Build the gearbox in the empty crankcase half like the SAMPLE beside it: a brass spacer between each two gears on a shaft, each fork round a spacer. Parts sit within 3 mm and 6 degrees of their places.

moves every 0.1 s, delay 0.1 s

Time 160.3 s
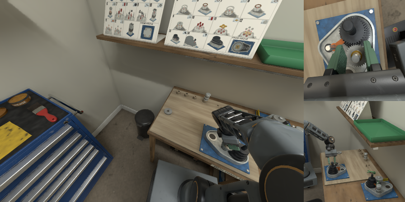C546 R597624294552581473454500411037e543536242

R525470527501490503500
R533483535501488503500
R537495539501487503500
R538507540501487503500
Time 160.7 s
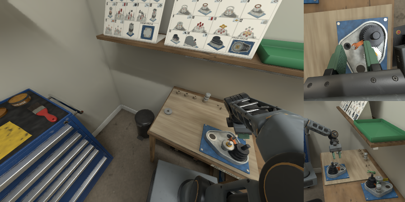C546 R607613304552583481465500406037e545536245

R537514540501487504500
R537517539501487504500
R536517539501487503500
R536517539501488503500
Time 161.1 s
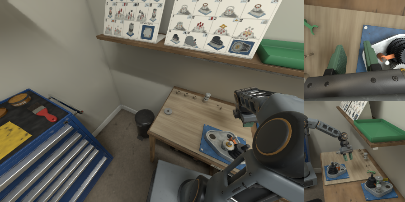C546 R623617321549587491484499401037e555539261

R536518540501488503500
R536519539501487503500
R535518539500487504500
R535518539500488504500
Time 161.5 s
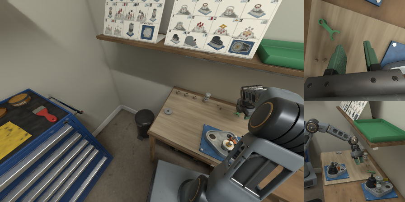C546 R639625338545589501503499400037e569547276

R534518539500488503500
R532516536500489503500
R528515532500490503500
R521512524500492502500
